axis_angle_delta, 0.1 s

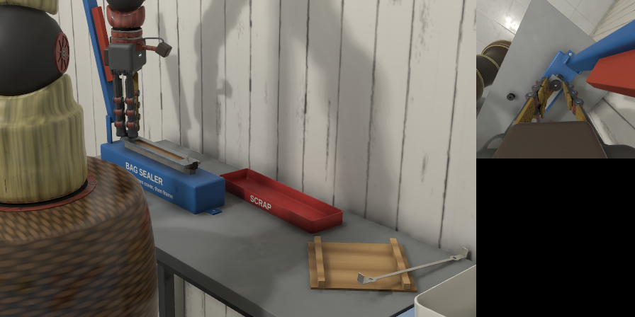R 392 433 112, 0 0 -100, 72 69 0, 34. Camera -273 -989 576, 52 79 -33, 84 -55 0

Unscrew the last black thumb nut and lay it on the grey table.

position: 0.1 0.0 0.0; rotation: -0.01 -0.01 -1.00 28.0
